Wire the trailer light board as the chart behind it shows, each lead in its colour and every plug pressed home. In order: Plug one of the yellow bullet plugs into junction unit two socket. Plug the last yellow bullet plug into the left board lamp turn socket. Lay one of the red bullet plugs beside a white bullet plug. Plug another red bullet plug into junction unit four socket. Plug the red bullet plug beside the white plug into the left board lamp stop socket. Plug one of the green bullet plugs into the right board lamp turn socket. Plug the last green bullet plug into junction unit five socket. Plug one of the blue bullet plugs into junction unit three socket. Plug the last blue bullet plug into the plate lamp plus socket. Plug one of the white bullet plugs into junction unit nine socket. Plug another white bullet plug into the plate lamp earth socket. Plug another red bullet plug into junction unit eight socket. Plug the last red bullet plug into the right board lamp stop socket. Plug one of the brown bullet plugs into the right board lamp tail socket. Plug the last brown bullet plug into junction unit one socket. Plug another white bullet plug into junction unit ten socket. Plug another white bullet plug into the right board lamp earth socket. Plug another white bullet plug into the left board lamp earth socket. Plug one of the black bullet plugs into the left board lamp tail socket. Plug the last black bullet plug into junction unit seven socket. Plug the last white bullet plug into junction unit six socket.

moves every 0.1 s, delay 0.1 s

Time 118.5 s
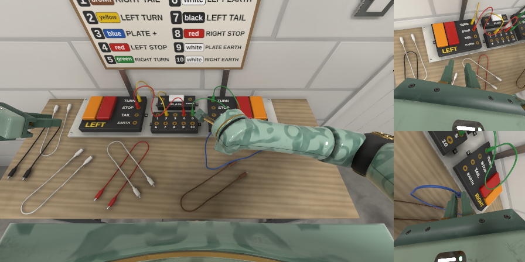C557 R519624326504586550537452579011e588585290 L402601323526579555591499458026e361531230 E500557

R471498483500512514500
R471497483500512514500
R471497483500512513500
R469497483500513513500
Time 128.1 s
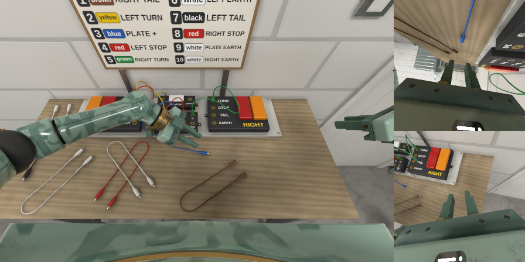C557 R598601323474579556591500542026e637523233 L503633323579559482524498597026e405582289 E500557

L503512500
L501505500
hold
hold
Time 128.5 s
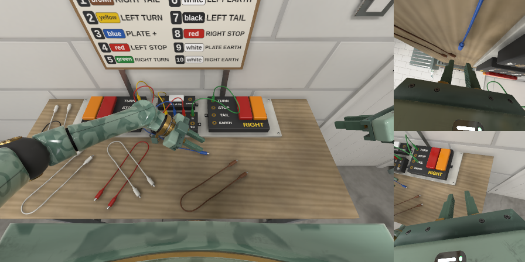C557 R598601323474579556591500542026e637523233 L505639324580557483521500598026e409585287 E500557

hold
L502510498500500502500
L505521495501501504500
L505523495501501503500
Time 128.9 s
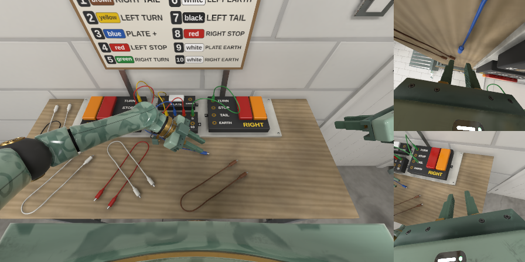C557 R598601323474579556591500542026e637523233 L506642323579559483521500598026e410586287 E500557

L502521497501500502500
L501515499
L500510499500500501500
L500505500
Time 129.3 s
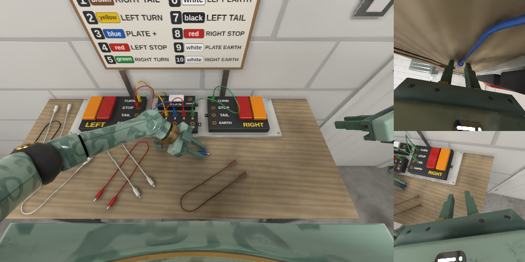C557 R598601323474579556591500542026e637523234 L507650322577561483522500598026e414589287 E500557

hold
hold
L499503500500500501474
R500500501 L500502500
hold
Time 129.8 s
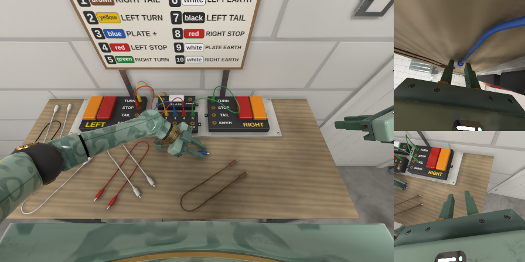C557 R598601323474579556591500542026e637523234 L507650322577561483522500598011e414589287 E500557

hold
hold
hold
hold
L500488499
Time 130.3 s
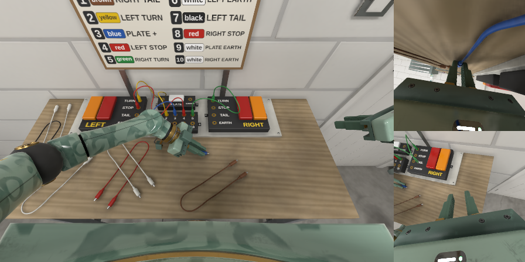C557 R598601323474579556591500542026e637523234 L507650322577561483522500598011e414589287 E500557

L500473499502501502500
L499462500506505505500
L498460499510509508500
L497462501511510509500
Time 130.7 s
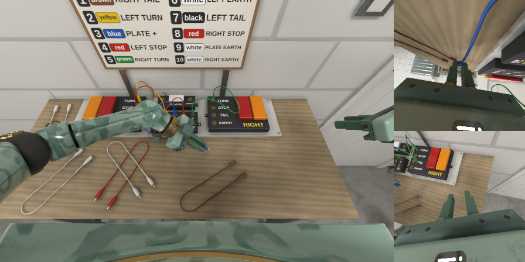C557 R598601323474579556591500542026e637523234 L507636322571568484528493596011e409580292 E500557

L496467503511510509500
L494470506512510510500
L493474509512510510500
L491478513512510510500
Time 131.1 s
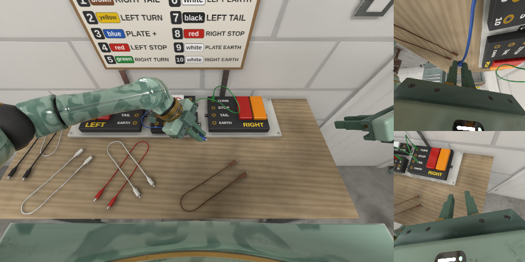C557 R598601323474579556591500542026e637523233 L504623325558580487544482588011e408568299 E500557

L489481516512510510500
L488485518512510510500
L487489519511510510500
L486492521511510509500
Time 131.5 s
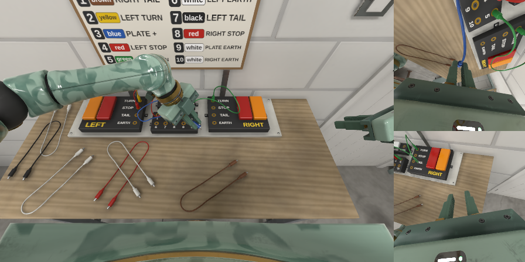C557 R598601323474579556591500542026e637523233 L499616333544590495560475576011e409559303 E500557

L485493522512510509500
L485496521512510510500
L486497522512510510500
L486498522512510510500
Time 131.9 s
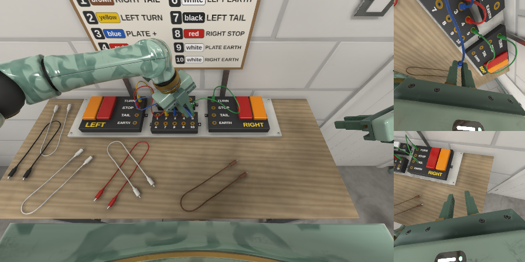C557 R598601323474579556591500542026e637523233 L492614342531595506575472560011e411554305 E500557

L485498523513509510500
L485498523513509510500
L485498523512510509500
L485498523512510509500
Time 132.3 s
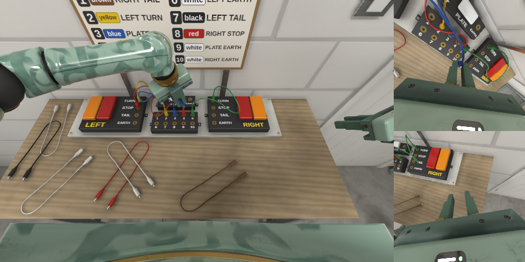C557 R598601323474579556591500542026e637523233 L486613353519596520587474543011e412552306 E500557

L485498524512510510500
L485497524512509510500
L484498525513509510500
L484500527513510510500
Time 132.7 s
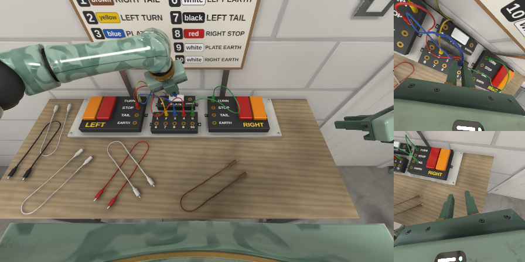C557 R598601323474579556591500542026e637523233 L479613364508593536595482525011e412551307 E500557

L484502527512510509500
L483507528512510509500e499503499
L484514527512509509500
L489524520511508509500
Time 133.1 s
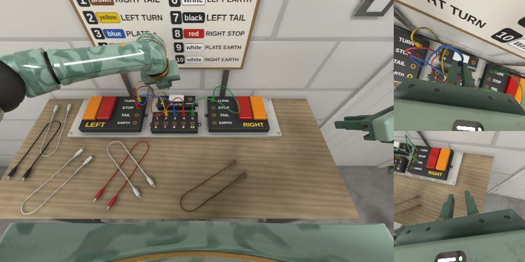C557 R598601323474579556591500542026e637523233 L472616376502586552599493507011e413553306 E500557

L494533513510507507500
L496535506506505504500
L496532502
L491523500
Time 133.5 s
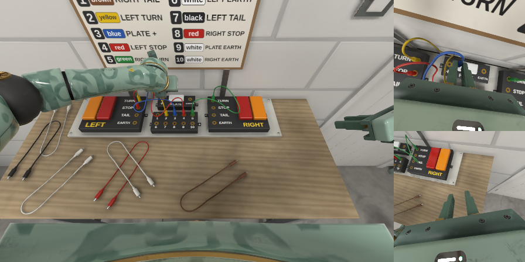C557 R598601323474579556591500542026e637523233 L470630380500581559600500499011e416562305 E500557

L486513500
L486506499
L490501499e494497499
L494500500
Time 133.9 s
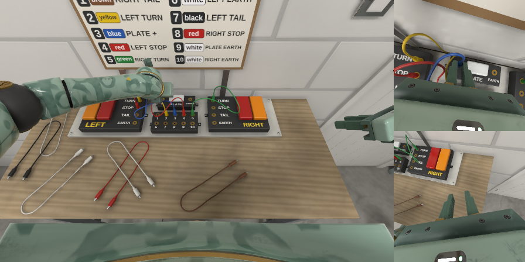C557 R598601323474579556591500542026e637523233 L465634380501581559600500499011e413563303 E500557

hold
hold
hold
L498501500
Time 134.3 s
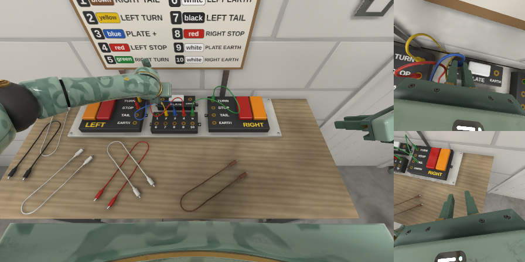C557 R598601323474579556591500542026e637523234 L464634380501581559600500500011e413563303 E500557

L497503501
L498504501
L500504500
L500506499
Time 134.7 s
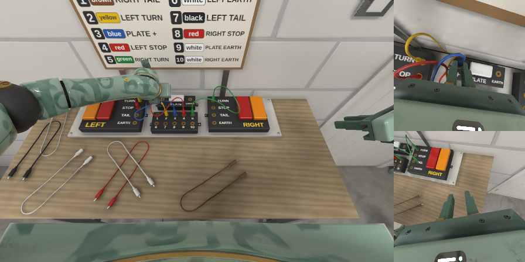C557 R598601323474579556591500542026e637523233 L463636381501581559600499500011e413563303 E500557

L500508499
L500510500
L499514499
L499519499
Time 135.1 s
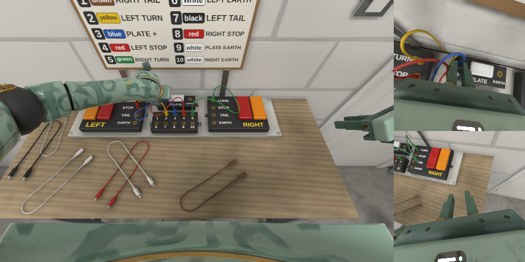C557 R598601323474579556591500542026e637523234 L464639381502580560600499499011e414566303 E500557

L497516500
L497513500
hold
L497513500498499501500
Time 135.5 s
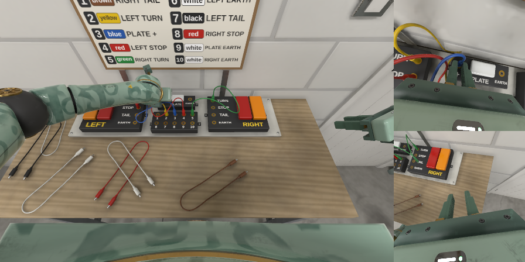C557 R598601324474579556591500542026e637524235 L464640382501579561600499499011e414566303 E500557

hold
hold
hold
L497507500
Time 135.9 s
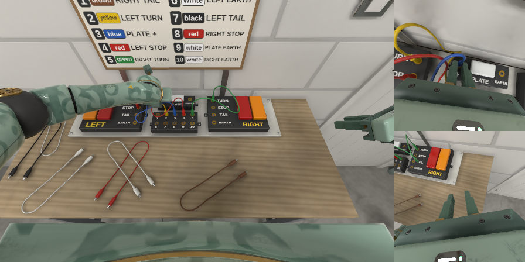C557 R598601323474579556591500542026e637524234 L464640382501579561600499499011e414567303 E500557

L497502500
L497501500
hold
hold
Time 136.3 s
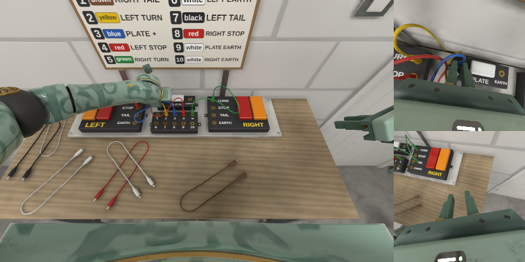C557 R598601323474579556591500542026e637523234 L464640381501580560600499499011e414566303 E500557

hold
hold
L497500500
L497498500
hold
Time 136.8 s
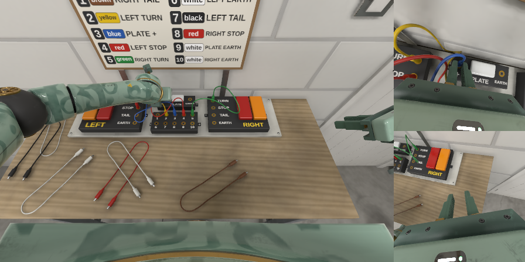C558 R598601323474579556591500542026e637523233 L464640381501580559600499499011e414566302 E500557

hold
hold
L497498500500500501515
hold
hold
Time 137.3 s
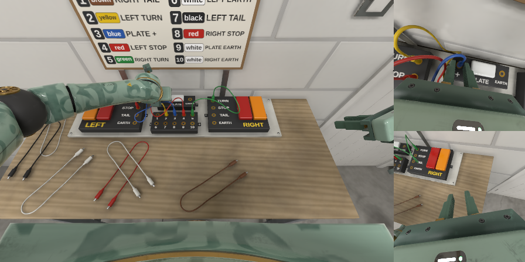C557 R598601323474579556591500542026e637523233 L463639381501581559600499499026e414566303 E500557

hold
hold
hold
hold
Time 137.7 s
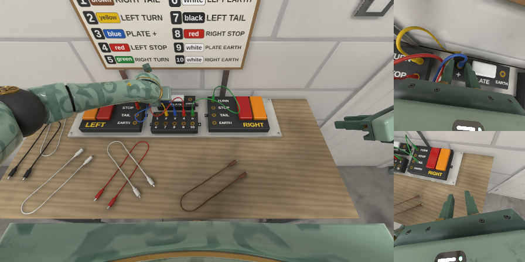C557 R598601323474579556591500542026e637523233 L463639381500581559600500499026e414566303 E500557

L500488493e491492500
L500475485e483485499
L499466477498499499500e477481497
L499463470494497497500e477479497
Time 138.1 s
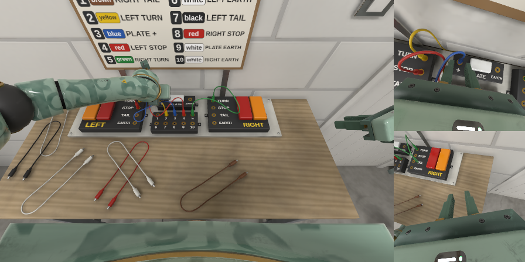C557 R598601323474579556591500542026e637523233 L463630375501581558600499500026e408560302 E500557

L499468467489496496500e480479497
L500475466486495495500e484481497
L500483466484494494500e487484497
L499487466483494493500
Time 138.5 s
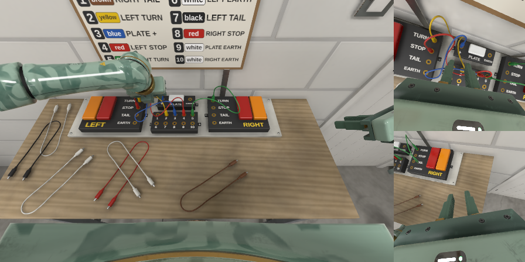C557 R598601323474579556591500542026e637523233 L463619362503589545600493507026e401554301 E500557

L499491467483494493500
L499494467483494494500
L499496468483494494500
L499497469483494494500
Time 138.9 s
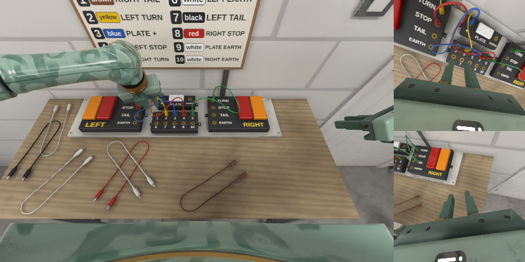C557 R598601323474579556591500542026e637523233 L462616346510598520597486520026e395548298 E500557

L499499470483494494500
L499500470483494493500
L499500471484494493500
L500499471484494494500
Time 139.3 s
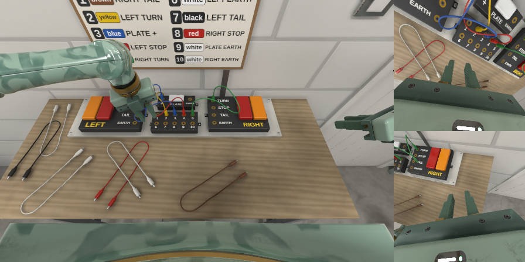C557 R598601323474579556591500542026e637523233 L462616333518598497593484533026e392548296 E500557

L500499471483494494500
L499500471483494493500
L499501472484494493500
L499501471484494494500
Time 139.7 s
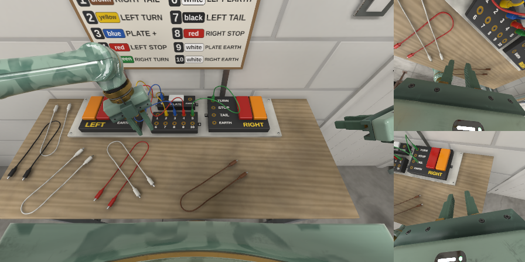C557 R598601323474579556591500542026e637523233 L461616321529592475588485545026e388549292 E500557

L500503471484494494500
L500506472484494494500
L499510473484494494500
L499514474484494494500
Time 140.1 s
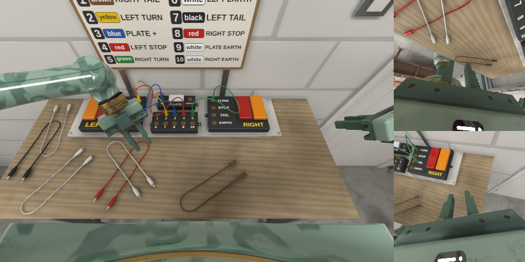C557 R598601323474579556591500542026e637523233 L461618308540581457582489557026e384553288 E500557

L500519477484494493500
L500523480484494493500
L500529485485495494500
L501533490487495495500
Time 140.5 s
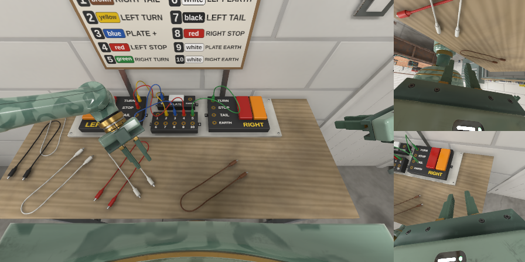C557 R598601323474579556591500542026e637523233 L461627300551566445576496565026e384559285 E500557

L501529493491496497500
L500520496496498498500
L500511498
L500504500
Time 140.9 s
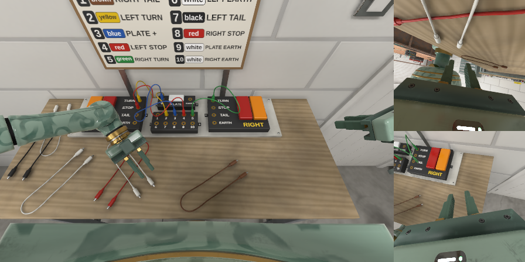C557 R598601323474579556591500542026e637523233 L462638298556557440573500568026e389569285 E500557

hold
L500500500
hold
hold
L499510495501500502500
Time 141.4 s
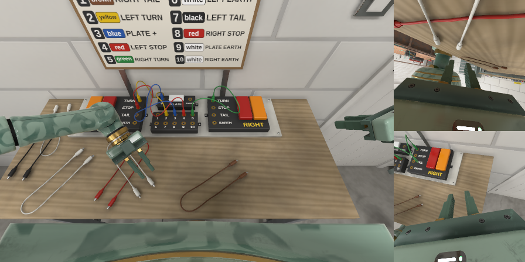C557 R598601323474579556591500542026e637523233 L462639298556557440573500568026e389569285 E500557

L499520491503501503500
L500523492503501503500
L500520496502500502500
L499516498
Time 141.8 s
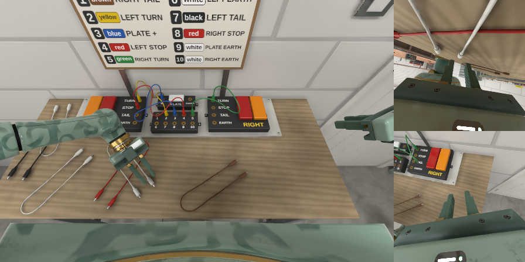C557 R598601323474579556591500542026e637523233 L461647295554561442574500568026e390573284 E500557

L499511499
L500505500
hold
hold
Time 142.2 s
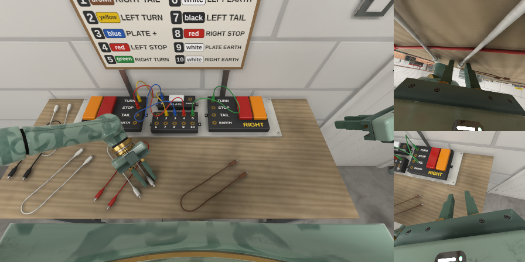C557 R598601323474579556591500542026e637523234 L461650295554561442573500568026e391574284 E500557

L500502500501500500474
hold
hold
hold
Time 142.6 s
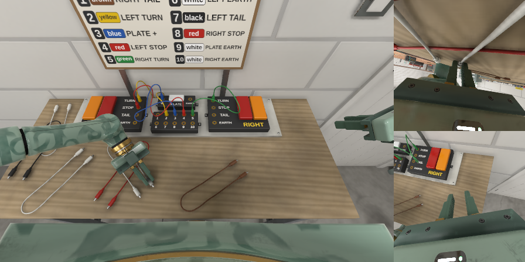C557 R598601323474579556591500542026e637523234 L461650295554561442574500568011e391574284 E500557

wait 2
L502488501
L502474501503501501500
L500464502507504502500
L499461503512507502500
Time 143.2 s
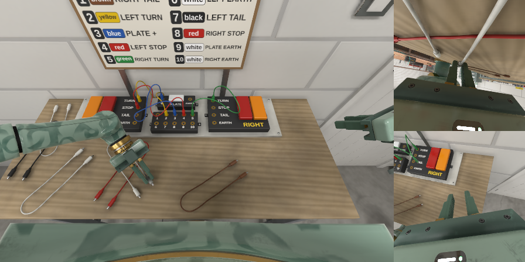C558 R598601323474579556591500542026e637523233 L461643295552564443575498567011e386568283 E500557

L501466506515509503500
L504471509515509503500
L505475512515509503500
L506479515515509503500e503483510
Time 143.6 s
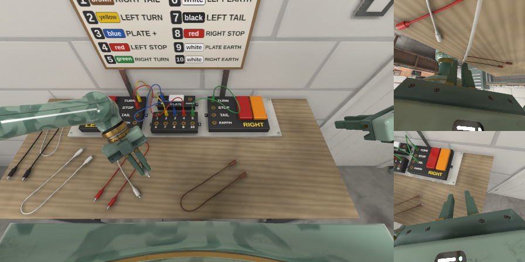C557 R598601323474579556591500542026e637523233 L462630298543576452582489557011e383560284 E500557

L508483518515509503500e507485513
L509486519516509503500
L510488521516509503500
L511491521516509503500
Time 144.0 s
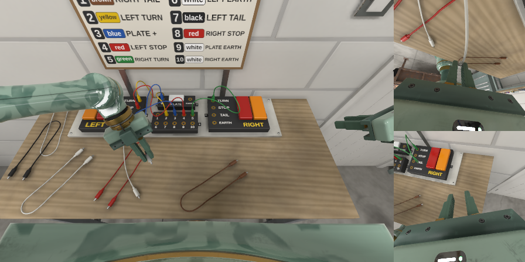C557 R598601323474579556591500542026e637523233 L465622305534588466589481541011e385554289 E500557

L511493522516509503500
L510494522516509503500
L510495523516509504500
L511496523516508504500
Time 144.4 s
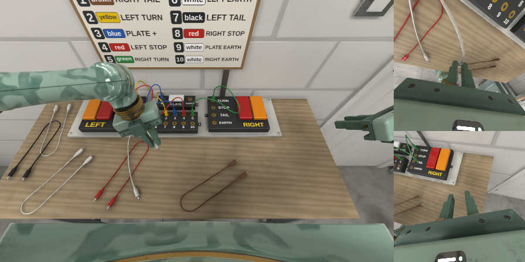C557 R598601323474579556591500542026e637523233 L470618316525596487595478520011e392551295 E500557

L511495523516508503500
L511495522516509503500
L512495523516509503500
L512495524516509503500
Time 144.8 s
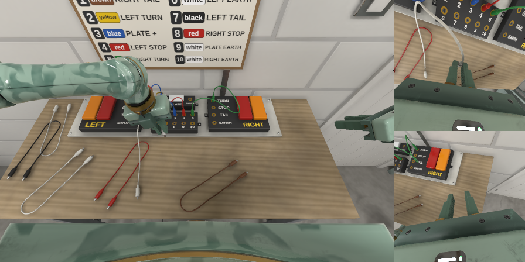C557 R598601323474579556591500542026e637523233 L476616327520598508598480502011e398550299 E500557

L512495524516509503500
L513497525516509503500
L513501526516508503500
L514506526516508503500
